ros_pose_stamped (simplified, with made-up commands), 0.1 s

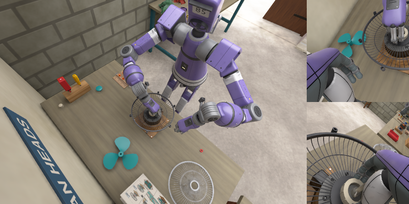R 384 49 161, 0 -1 -100, -20 98 -1, 46, tips 13 16 124, 24 76 126, 6 76 125, -10 43 56. L 379 277 285, -22 13 -97, -80 54 26, 46, tips 15 -16 124, 24 -77 126, 6 -77 126, -10 -40 66. Base. Camera 745 309 1040, -41 -30 -86, -70 71 8
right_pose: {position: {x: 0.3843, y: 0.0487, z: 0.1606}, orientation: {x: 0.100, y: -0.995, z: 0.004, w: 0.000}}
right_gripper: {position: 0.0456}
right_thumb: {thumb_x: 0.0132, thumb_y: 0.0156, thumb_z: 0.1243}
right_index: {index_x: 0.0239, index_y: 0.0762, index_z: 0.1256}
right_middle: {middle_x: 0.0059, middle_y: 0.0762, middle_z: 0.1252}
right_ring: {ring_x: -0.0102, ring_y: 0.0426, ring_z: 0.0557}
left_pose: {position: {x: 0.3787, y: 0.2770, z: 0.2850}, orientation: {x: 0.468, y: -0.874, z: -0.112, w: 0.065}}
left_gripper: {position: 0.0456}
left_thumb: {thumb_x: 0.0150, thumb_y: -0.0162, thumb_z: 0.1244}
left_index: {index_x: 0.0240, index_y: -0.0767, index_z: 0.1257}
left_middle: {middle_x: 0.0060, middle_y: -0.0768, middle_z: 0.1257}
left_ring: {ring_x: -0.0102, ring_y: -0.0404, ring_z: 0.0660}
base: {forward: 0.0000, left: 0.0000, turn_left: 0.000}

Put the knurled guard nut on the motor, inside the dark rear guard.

right_pose: {position: {x: 0.3847, y: 0.0482, z: 0.1596}, orientation: {x: -0.124, y: -0.992, z: 0.002, w: -0.001}}
right_gripper: {position: 0.0307}
right_thumb: {thumb_x: 0.0172, thumb_y: 0.0404, thumb_z: 0.1192}
right_index: {index_x: 0.0225, index_y: 0.0630, index_z: 0.1234}
right_middle: {middle_x: 0.0056, middle_y: 0.0635, middle_z: 0.1215}
right_ring: {ring_x: -0.0101, ring_y: 0.0418, ring_z: 0.0562}
left_pose: {position: {x: 0.3787, y: 0.2769, z: 0.2852}, orientation: {x: 0.468, y: -0.874, z: -0.112, w: 0.065}}
left_gripper: {position: 0.0461}
left_thumb: {thumb_x: 0.0146, thumb_y: -0.0162, thumb_z: 0.1244}
left_index: {index_x: 0.0239, index_y: -0.0771, index_z: 0.1257}
left_middle: {middle_x: 0.0059, middle_y: -0.0772, middle_z: 0.1256}
left_ring: {ring_x: -0.0102, ring_y: -0.0404, ring_z: 0.0654}
base: {forward: 0.0001, left: 0.0000, turn_left: 0.000}
